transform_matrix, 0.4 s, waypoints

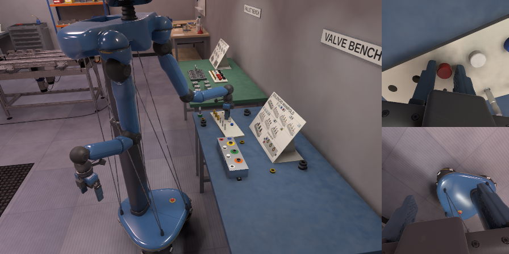R 43 -513 114, 0 0 -100, -99 12 0, 94. L 404 533 31, 0 0 -100, 0 -100 0, 30. Base. Camera 798 -1105 959, -33 79 -52, 93 37 -3
right matrix: -0.119 -0.993 -0.003 0.043 -0.993 0.119 0.001 -0.513 -0.001 0.003 -1.000 0.114; gripper: 0.094
left matrix: 1.000 0.000 0.001 0.404 0.000 -1.000 0.000 0.533 0.001 0.000 -1.000 0.031; gripper: 0.030
base: 0.000 0.000 0.000

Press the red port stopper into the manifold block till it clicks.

right matrix: -0.119 -0.993 -0.003 0.043 -0.993 0.119 0.001 -0.513 -0.001 0.003 -1.000 0.113
left matrix: 1.000 0.000 0.000 0.404 0.000 -1.000 0.000 0.533 0.000 0.000 -1.000 0.037; gripper: 0.000
base: 0.000 0.000 -0.001
